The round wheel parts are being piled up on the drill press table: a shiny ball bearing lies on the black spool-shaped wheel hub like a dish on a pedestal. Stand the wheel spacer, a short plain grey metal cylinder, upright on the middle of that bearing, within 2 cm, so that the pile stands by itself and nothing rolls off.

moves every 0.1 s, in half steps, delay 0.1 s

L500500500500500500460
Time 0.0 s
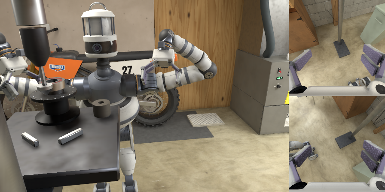C521 R394568445553579469462489408120e327572492 L511568460481564425403502526120e572574518

L498494490498502500460
L493484474498504502460
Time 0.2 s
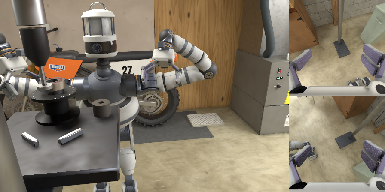C521 R394568445553579469462489408120e327572492 L510568459481563425403502526120e572574518

L488472454496508504500
L483462439492512504500
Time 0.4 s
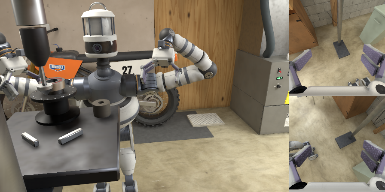C521 R394568445553579469462489408120e327572492 L510566457479563425404501528120e571573517

L483454425488516507460
L480448415484520509474
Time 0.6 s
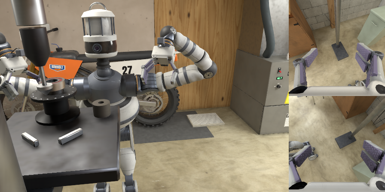C521 R394568445553579469462489408120e327572492 L507560448473560425406500534077e569570512

L480446409482524511500
L480444407480526511500
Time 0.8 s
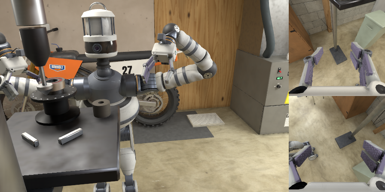C521 R394568445553579469462489408120e327572492 L505555439465555425409498541072e568570507

L480444405480526511500
L480448405480526511500
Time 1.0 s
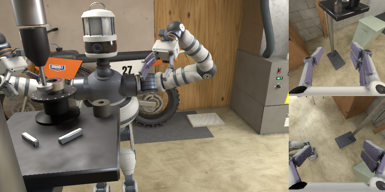C521 R394568445553579469462489408120e327572492 L503550430456550426413498550072e566569502

L478450403481526513500e471504437
L478452405481526513500
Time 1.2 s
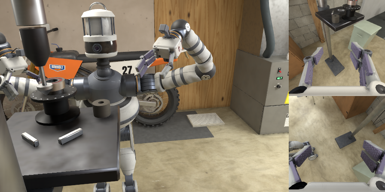C521 R394568445553579469462489408120e327572492 L501545420447544428419497558072e563568496

L474454403480524511500
L470456403482522511500
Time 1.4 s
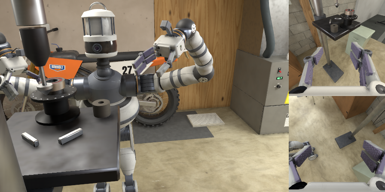C521 R394568445553579469462489408120e327572492 L499541413440539430423497564072e560568492

L466464409484518509500
L466470417486514509500
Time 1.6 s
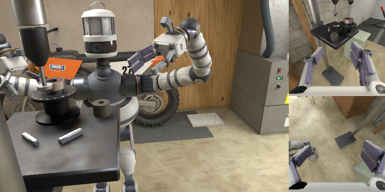C521 R394568445553579469462489408120e327572492 L495536401432533434430499571072e551566482

L469478431490508506500
L474486449
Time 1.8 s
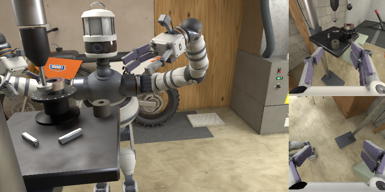C521 R394569444553579469462489408120e327572492 L491534394429530436433499574072e545565477

L480492467
hold
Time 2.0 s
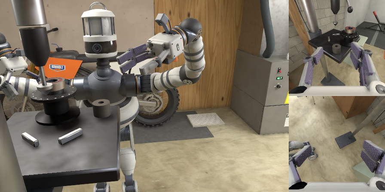C521 R394568445553579469462489408120e327572492 L489533390429529436433499574072e541564474

hold
hold
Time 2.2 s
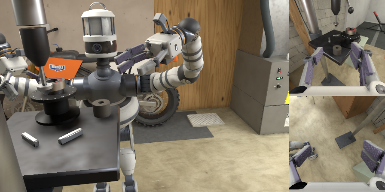C521 R394569445553579469462489408120e327572492 L489533390429529436433500574072e540563474

hold
L485512487
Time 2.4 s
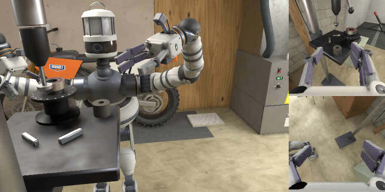C521 R394568445553579469462489408120e327572492 L489533390429528435432500574072e541564474

L471526475
L456540462
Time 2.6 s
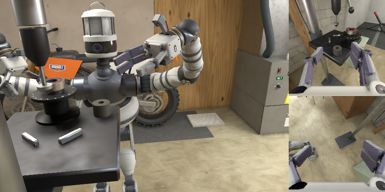C521 R394568445553579469462489408120e327572492 L487535388429528435432500574072e540564474

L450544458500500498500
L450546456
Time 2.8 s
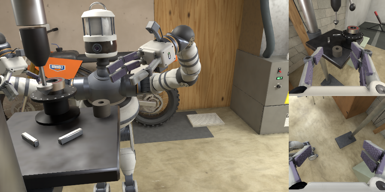C521 R394569445553579469462489408120e327572492 L481540383429529435433500574072e537566470

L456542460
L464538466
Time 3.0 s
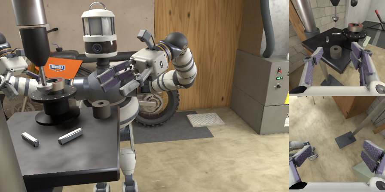C521 R394568445553579469462489408120e327572492 L478543380429529435433500574072e535567469

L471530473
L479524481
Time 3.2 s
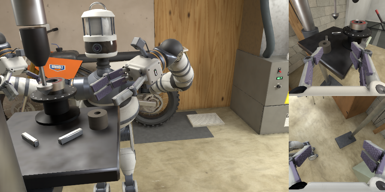C521 R394568445553579469462489408120e327572492 L474547376429529436433500574072e532568467

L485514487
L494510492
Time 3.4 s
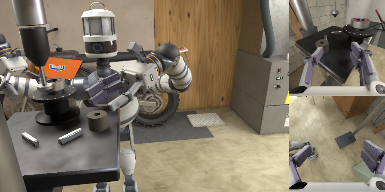C521 R394568445553579469462489408120e327572492 L472549374429529435433500574072e530570465

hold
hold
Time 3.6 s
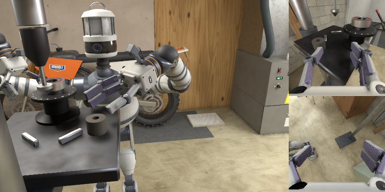C521 R394568445553579469462489408120e327572492 L471550374429529435433500574072e529570465

hold
L505500484500484500500
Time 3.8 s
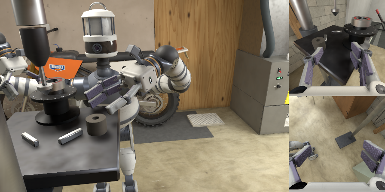C521 R394568445553579469462489408120e327572492 L471550374429529435433500574072e530570465

L509500468500470500500
L508498462500464500500
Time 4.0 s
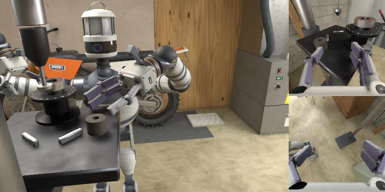C521 R394568445553579469462489408120e327572492 L472550371436529429426500567072e529569466

L506498464500462500500
L504500464500462500500
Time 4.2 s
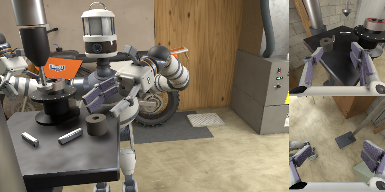C521 R394569445553579469462489408120e327572492 L473550368443529423420500560072e529568466

L500498462500464500500
L498498458500470500500
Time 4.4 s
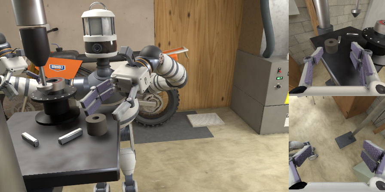C521 R394568445553579469462489408120e327572492 L473550364453530417413500549072e527566466

L494498454498480500500
L492498460498488500500
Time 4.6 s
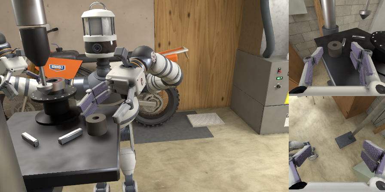C521 R394569445553579469462489408120e327572492 L473550359462529412408500539072e519563464

L493500470
L495498484
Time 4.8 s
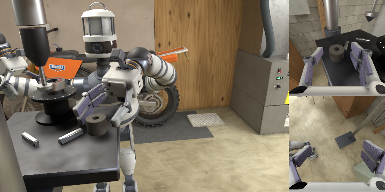C521 R394569445553579469462489408120e327572492 L472550356464529411407500538072e516563464

hold
hold
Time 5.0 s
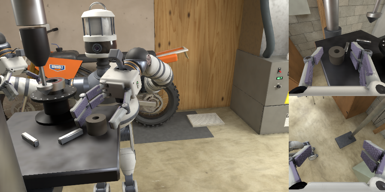C521 R394568445553579469462489408120e327572492 L472550355465529411407500537072e513563463

hold
L500500500500500500460
L500500500500500500460
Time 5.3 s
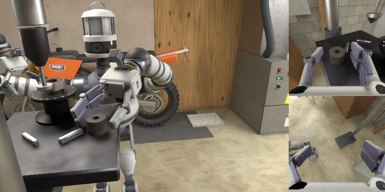C521 R394568445553579469462489408120e327572492 L472550355465529411407500537072e513563463

L500500500500500500460
hold
hold
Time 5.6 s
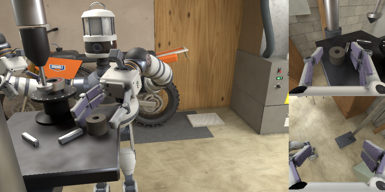C521 R394568445553579469462489408120e327572492 L472550355465529411407500537062e513563463

L500500500500500500470
hold
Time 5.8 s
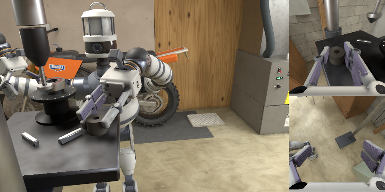C521 R394568445553579469462489408120e327572492 L472550355465529411407500537038e513563463

hold
L498490504
L498470508500500500490
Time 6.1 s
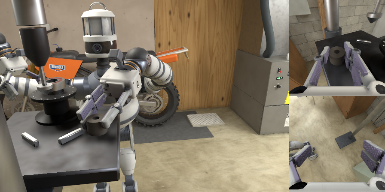C521 R394569445553579469462489408120e327572492 L472550355465529411407500537038e513563463

L493446520
L483428531
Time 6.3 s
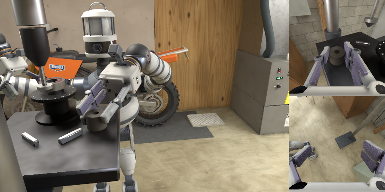C521 R394568444553579469462489408120e327572492 L471546356464529411407500537038e512562463

L470420541500498500500
L454420552500496500500
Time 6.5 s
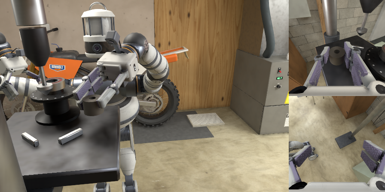C521 R394568445553579469462489408120e327572492 L470538359465529411407500537038e509558465

L439430557
L429444557500498500500
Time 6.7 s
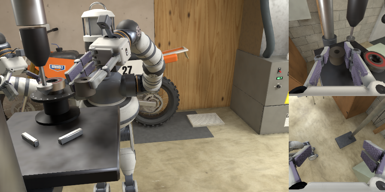C521 R394569445553579469462489408120e327572492 L465531365466529411407500536038e505553468

L426464547500498500500
L428482535
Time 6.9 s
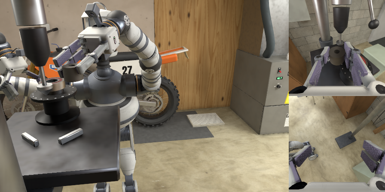C521 R394568445553579469462489408120e327572492 L457525371467529410406500535038e502549470

L441498521
L454506508
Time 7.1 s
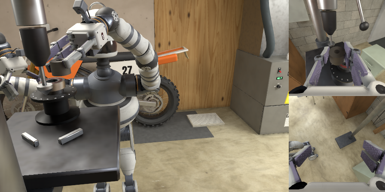C521 R394569445553579469462489408120e327572492 L449524374467529410406500534038e497547472

L472508501
hold
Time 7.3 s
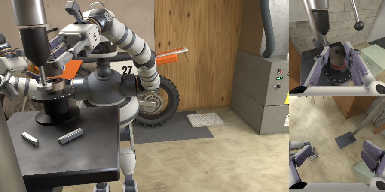C521 R394569445553579469462489408120e327572492 L446525375467529410406500535038e496547472

hold
hold
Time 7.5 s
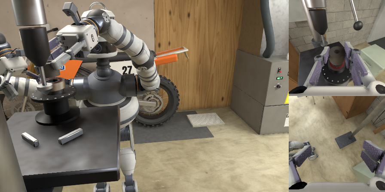C521 R394569445553579469462489408120e327572492 L445525374467529410406500535038e495547472

L500500500
L500500502
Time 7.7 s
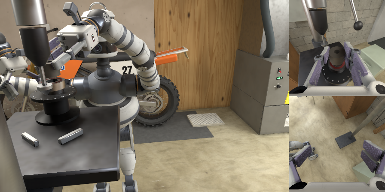C521 R394568445553579469462489408120e327572492 L445525374467529410406500535038e495547472

L502502510
L507504516
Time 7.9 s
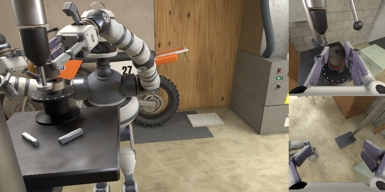C521 R394569445553579469462489408120e327572492 L445525375467529410406500535038e497547472

L507510516
L504516510
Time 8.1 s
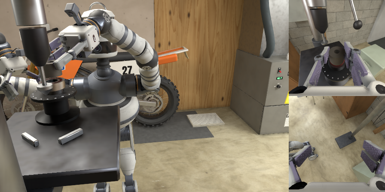C521 R394568445553579469462489408120e327572492 L446526377467529410406500534038e501547472

L500516504
L500512500
